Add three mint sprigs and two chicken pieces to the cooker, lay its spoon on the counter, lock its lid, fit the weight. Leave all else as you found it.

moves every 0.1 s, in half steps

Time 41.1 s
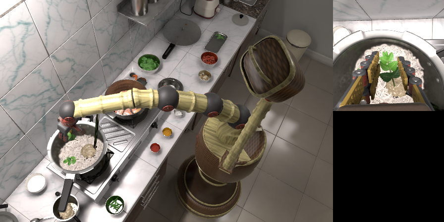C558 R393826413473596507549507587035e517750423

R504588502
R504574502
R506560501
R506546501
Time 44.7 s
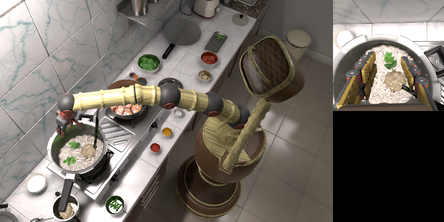C558 R394812415473596508549506587049e520745425

R562468608502502499500
R570470622502502499500
R574478624502502499500
R577484622503504498500
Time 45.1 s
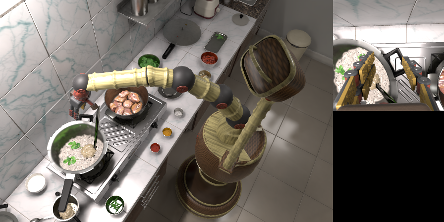C558 R409806441473596509550506586054e533729436

R580490620
R584496617504504499500
R588500617504504499500e551460537
R591504614503504498500
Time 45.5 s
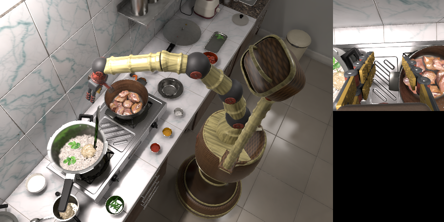C558 R427806466473596512552504585054e548718444

R593510610503502498500
R595520606505502497500
R597522605505504497500
R599526604503504498500
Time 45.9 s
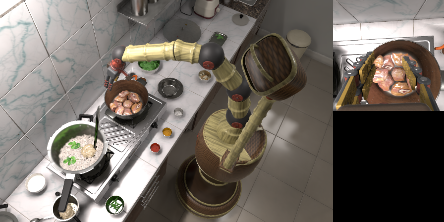C558 R446810488475596514554502584054e561712451

R599530601503504498500
R601532600
R601530600503504498500
R601532600504504499500
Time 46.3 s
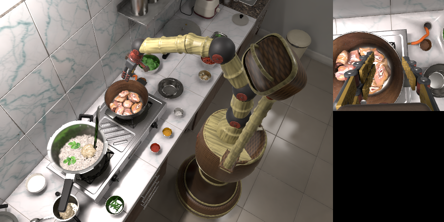C558 R465816506475596515555501583054e571709456

R600532599
R600534599505502497500
R601532600505504497500
R601534600
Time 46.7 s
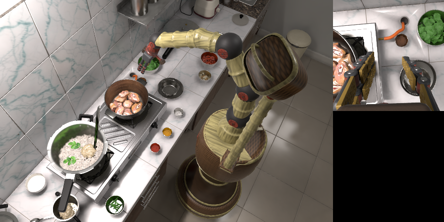C558 R489825529476595518557499582054e579708461

R601532600504504499500
R601532600
R602532599505504497500
R601534600505504497500
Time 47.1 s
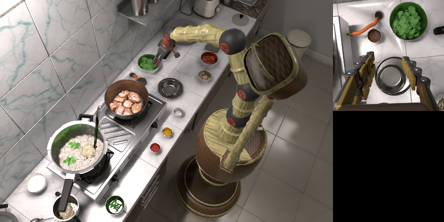C558 R507831547476595520558498581054e583710469

R598532600
R600534599503504498500
R600534599506504498500
R600532599506504498500
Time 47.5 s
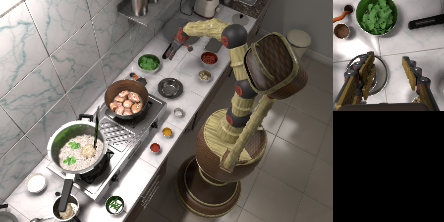C558 R528839568478595522560496580054e587714480

R600532596
R598532597503504498500
R598534597505504497500
R598532597506504498500
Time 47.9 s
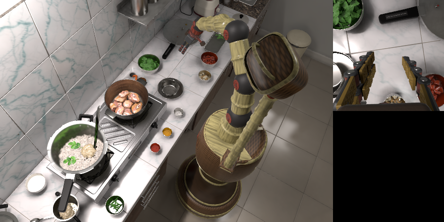C558 R552848591479595524562494578054e592720493

R598532597
R598532597504504499500
R598532597506504498500
R597532598
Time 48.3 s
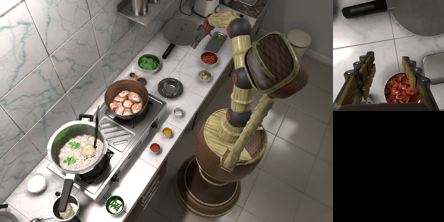C558 R574855611480594526563492577054e600730508

R597530598505504497500
R598532597
R598532597504504499500
R598532597506504498500
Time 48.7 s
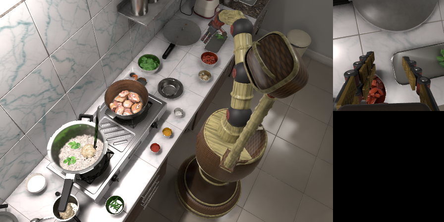C558 R595863632481594528565491576054e609743522

R597532598
R596532596506502498500
R596532596506504498500
R587530588
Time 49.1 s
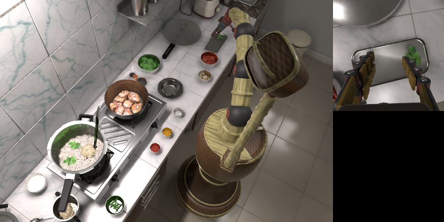C558 R616870652482594530566489574054e619762535

R570522571504502499500
R548514547504502499500
R521502522
hold
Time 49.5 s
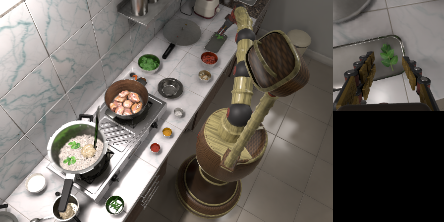C558 R627875663483593531567488573054e625777542

R498494497
hold
hold
hold
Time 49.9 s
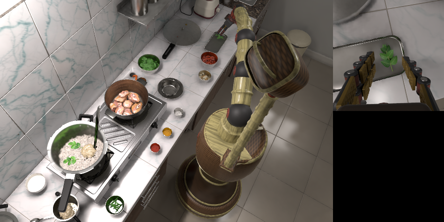C558 R627875663483593532567487573054e625777542

R498496497
R494498495
hold
hold
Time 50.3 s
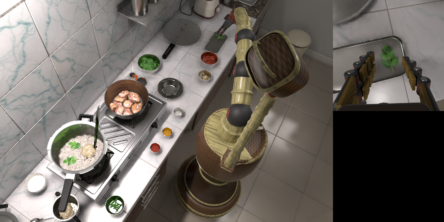C558 R626875663483593532567487573054e624777542

hold
hold
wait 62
R500522503499508513500
R499548508499514523500
